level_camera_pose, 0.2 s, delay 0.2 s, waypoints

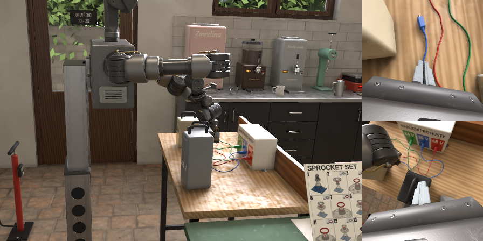R 148 476 1768, 37 87 32, 66 0 -75, 0. L 195 740 2066, 8 85 52, 99 0 -16, 3. Base. Camera 757, 1 27 96, 100 -4 0
R537619692537587532566500425000 L549685766508585552599500484003 B500500500

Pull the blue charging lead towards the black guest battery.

L549685766508585552599500484000
